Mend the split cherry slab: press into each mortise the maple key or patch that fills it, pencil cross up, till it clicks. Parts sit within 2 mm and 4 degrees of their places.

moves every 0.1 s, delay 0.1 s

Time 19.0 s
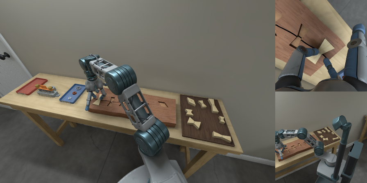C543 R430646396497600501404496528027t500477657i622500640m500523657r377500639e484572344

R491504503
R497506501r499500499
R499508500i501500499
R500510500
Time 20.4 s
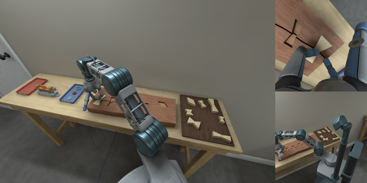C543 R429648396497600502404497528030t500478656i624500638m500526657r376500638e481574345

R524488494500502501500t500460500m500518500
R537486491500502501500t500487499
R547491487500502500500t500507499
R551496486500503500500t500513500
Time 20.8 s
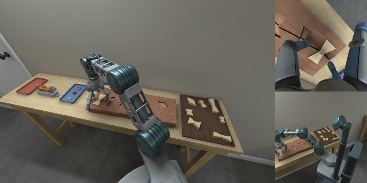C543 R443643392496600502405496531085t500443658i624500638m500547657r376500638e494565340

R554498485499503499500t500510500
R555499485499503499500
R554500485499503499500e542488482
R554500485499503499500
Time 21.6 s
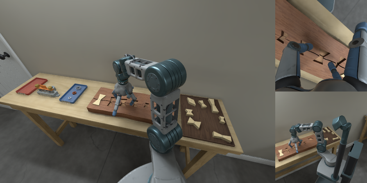C543 R486642381497600502408497539076t500452658i624500638m500547657r376500638e528554322

R554500485499503499500
R554500486
R554500486499502499500
R554500485499503499500
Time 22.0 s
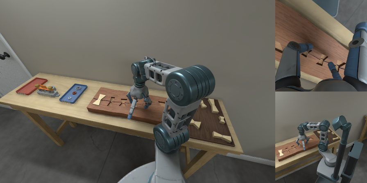C543 R509643375498600502409497542076t500452658i624500638m500547657r376500638e541554310

R554500485499504499500
R554500485500503499500
R554500485500503499500
R554500485499503499500
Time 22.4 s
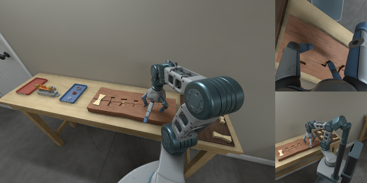C543 R532643368498600502411498546076t500452658i624500638m500547657r376500638e550555299

R554500486499503499500
R554500486500503499500
R554500485500503499500
R554500485499503499500
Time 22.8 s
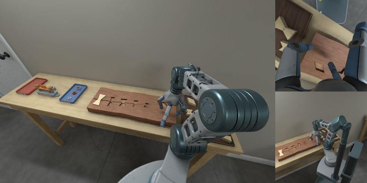C543 R555643362499600501413498550076t500452658i624500638m500547657r376500638e554555292

R553500486499503499500
R552501486500503499500
R547503487500503499500
R540506489500503499500
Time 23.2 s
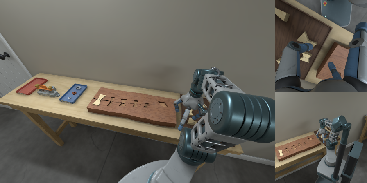C543 R578643356499600501415499553076t500452658i624500638m500547657r376500638e558555291

R528510493
R517512495500501499500
R508509498
hold
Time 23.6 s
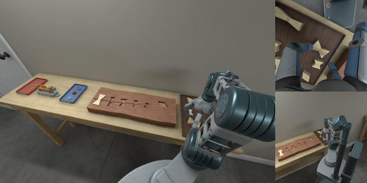C543 R588647353499600501417499555076t500452658i624500638m500547657r376500638e561554292

hold
hold
hold
R500507500
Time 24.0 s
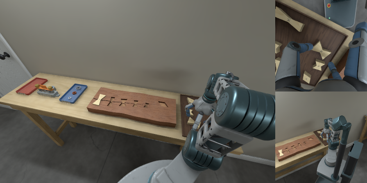C543 R589647353500600501417499555076t500452658i624500638m500547657r376500638e561554293

R500514500499500500500
R500518501
R499518501
R500515500
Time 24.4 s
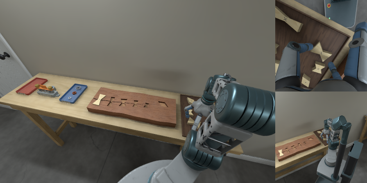C543 R589654353500600500417500555076t500452658i624500638m500547657r376500638e562554296

R500510500
R500506500
hold
hold
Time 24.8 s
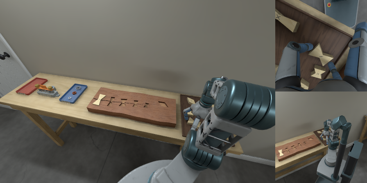C543 R589657353500600500417500555076t500452658i624500638m500547657r376500638e563554298

hold
Rt500505500m500495500
hold
Rt500505500
Rt500505500m500495500
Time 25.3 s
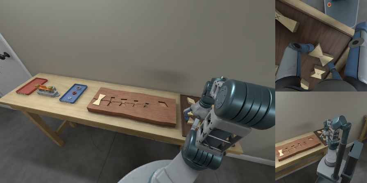C543 R589657353500600500417500555067t500457658i624500638m500543657r376500638e563554298

Rt500505500m500495500
Rt500504499m500494499
Rt500511496i497500502m500482494r503500502
Rt500518493i494500505m500471489r506500505
R500496500t500520492i493500506m500468487r507500506
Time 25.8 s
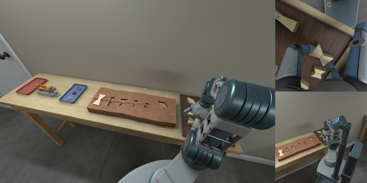C543 R589657353500600500417500555062t500460657i621500640m500541657r379500640e563554298

R500488500t500520493i493500505m500468487r507500505
R500482500i493500505r507500505
R500481499i493500505r507500505
R500485500i493500505r507500505
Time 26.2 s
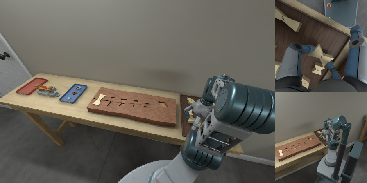C543 R589650353500600500417500555062t500461656i612500647m500541657r388500647e561554295

R500493500i493500505r507500505
Ri493500504r507500504
Rt500519494i493500504r507500504
Ri492500504r507500504
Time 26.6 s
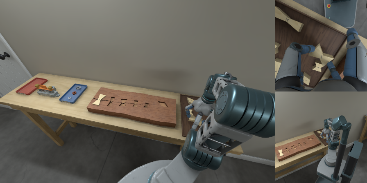C543 R589649353500600500417500555062t500461656i605500652m500541657r395500652e561554294

R497495501500502500500i492500504r507500504
R491488503500504500500
R481485506500507500500
R469488510500510500500
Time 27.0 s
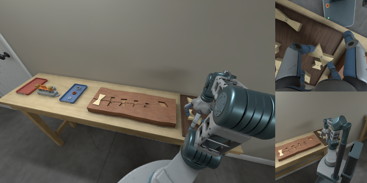C543 R585645355500600500420500560062t500461657i598500656m500541657r401500656e559554292

R458493514500512500500e490501500
R451497516500513500500
R448499517500514501500
R446500517500514501500
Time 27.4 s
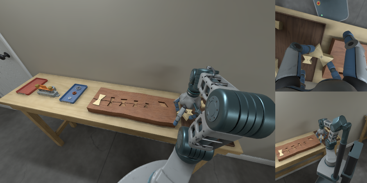C543 R565643361500600500433500574062t500461657i597500656m500541657r402500656e554555294

R446500517500514501500
R447500517500514501500
R447500517501514501500
R447500517501514501500
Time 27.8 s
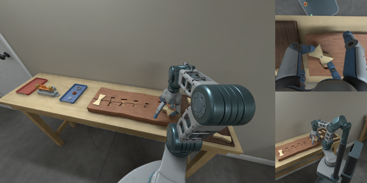C543 R542644368500600500450500587062t500461657i597500656m500541657r402500656e547555300

R447500517501514501500
R448500517500515501500
R447500517500515501500
R447500517501514501500
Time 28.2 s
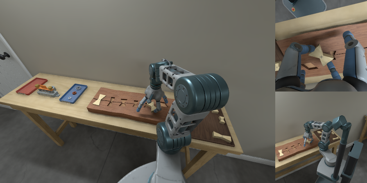C543 R520643375500600500470499595062t500461657i597500656m500541657r402500656e538554309

R447500517501514500500
R447499517501514500500
R448500517501514501500
R450500516501514501500
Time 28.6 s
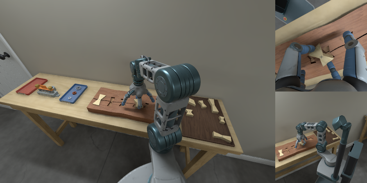C543 R497643382500600501490499600062t500461657i597500656m500541657r402500656e525554320

R455501515501512501500
R461502513501510501500
R470503510500507501500
R479504507500504500500
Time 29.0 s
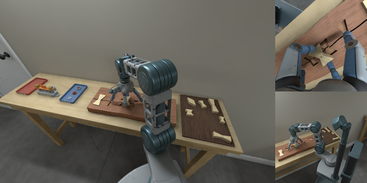C543 R480644388500600501506499600062t500461657i597500656m500541657r402500656e514556327

R488504504
R495502501
R499501500501500501500
hold
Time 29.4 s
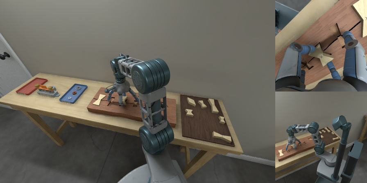C543 R477646389500600502507498600062t500461657i597500656m500541657r402500656e511556329

hold
R501502500
R501505499501500500500
R500506499
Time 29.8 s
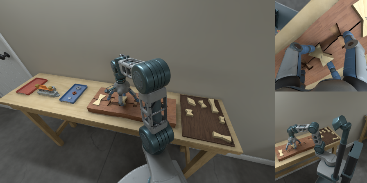C543 R477647389500600503507497600062t500461657i597500656m500541657r402500656e512556329

R499505500
R500504500
R500503500
R501502500
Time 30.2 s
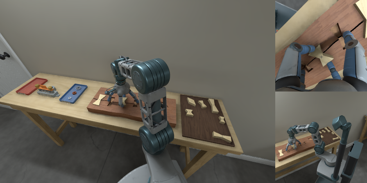C543 R477648389500600503507497600062t500461657i597500656m500541657r402500656e511556329

hold
Rt500518494m500467486r501500500
hold
Rt500514496m500475491
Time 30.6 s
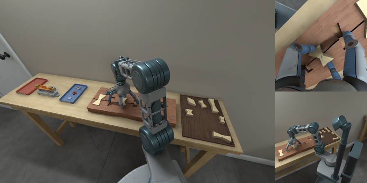C543 R477649389500600503507497600062t500461657i597500656m500541657r403500656e511556329

Rt500505499m500491498r499500500
Rt500499500m500501500
Rt500497500m500503500
R500500500t500496500m500504500
hold
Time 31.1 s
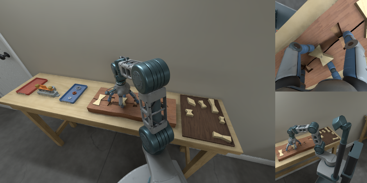C543 R477649389500600503507497600068t500457657i597500656m500544657r401500656e511556329

Rt500498500i506500497r494500497
Rt500498500i516500491r487500492
R500499500i518500489m500501500r485500491
R500494501t500498500i517500489r486500491
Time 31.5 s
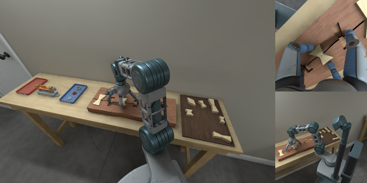C543 R477649389500600503507497600073t500455657i609500649m500546657r391500650e511556329

R500489503i512500491r487500490
R501491511i509500493
R501495519i506500495r494500494
R502499524r495500496
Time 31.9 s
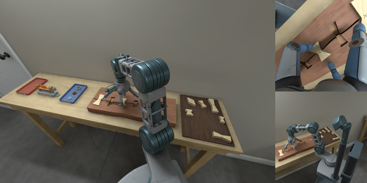C543 R477645393500600503507497600074t500453657i622500640m500546657r379500641e511557332

R502500524
R502502518
R500504510
R500506503
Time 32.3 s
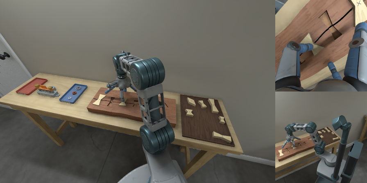C543 R478646401500600503507497600074t500453657i624500638m500546657r376500639e509560337

R500508500
R500510500
R500512500t500499501
R500512501
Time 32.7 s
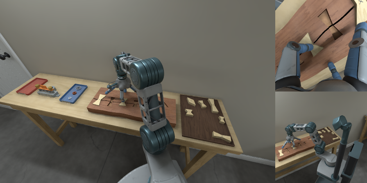C543 R477648401499600502507498600073t500455656i624500638m500546657r376500638e509560339

Rt500498502
Rt500497503
hold
R501509501t500503502m500494500
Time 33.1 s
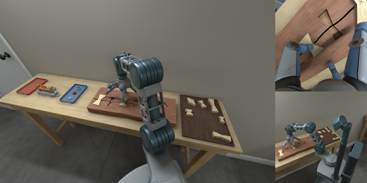C543 R477648401499600500507500600073t500455657i624500638m500546657r376500638e509560340

R504501499t500510501m500488500
R510493496503501500500t500511501m500488500
R524487490t500512500m500488500
R535485482502502500500t500513500m500488500
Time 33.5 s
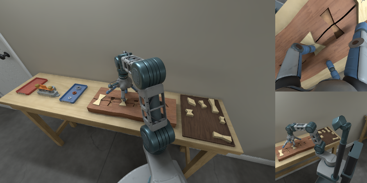C543 R483645398499600502508498600050t500465658i624500638m500535657r376500638e513558335

R544491478501503500500t500513500m500488500
R549497476500503499500t500509500
R552499475499503499500t500509496i499500501m500486495r501500501e532494472
R552500474499503500500t500503500i500500499m500496500r500500499
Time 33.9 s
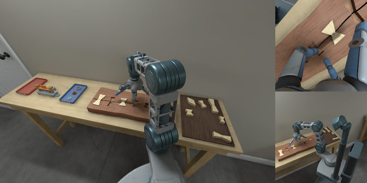C543 R503643389500600503512497599025t500478657i624500638m500522657r376500638e525554322

R552500474499503500500t500510496i499500501m500486494r501500501
R551500474499503499500t500519490i496500504m500474484r504500504
R551500475499504499500t500503499i500500501m500495498r500500501
R552500475499504500500t500492505i501500499m500510506r499500499
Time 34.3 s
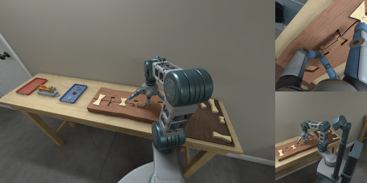C543 R525643378500600503517497598000t500491652i621500641m500506649r379500641e536554309

R552500475499503500500t500489506m500514508
R551500475499503499500i502500498r498500498
R551500475499503499500
R551500475499503500500
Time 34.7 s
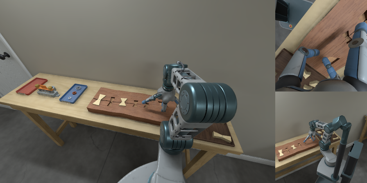C543 R547643367500600502521498598020t500480658i624500638m500519657r376500639e542556297

R552500474499504500500
R551500474499504499500
R551499475499503499500
R551500475499503499500
